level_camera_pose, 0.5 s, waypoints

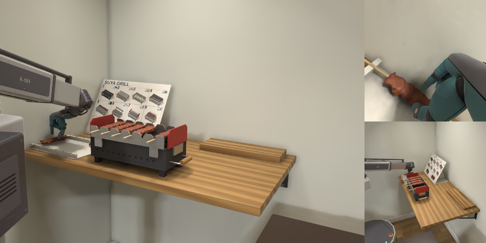R -549 377 1484, -22 97 14, -83 -26 49, 13, tips 15 25 122, 15 70 123, 6 36 87, -9 31 79, -18 32 71. Base. Camera 427, 1 20 98, 100 -3 0
R363594621478597514417474549013t500500500i500500500m500500500r500500500l500500500 B500500500

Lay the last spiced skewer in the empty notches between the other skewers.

R362599621478597514417474549013t500499500
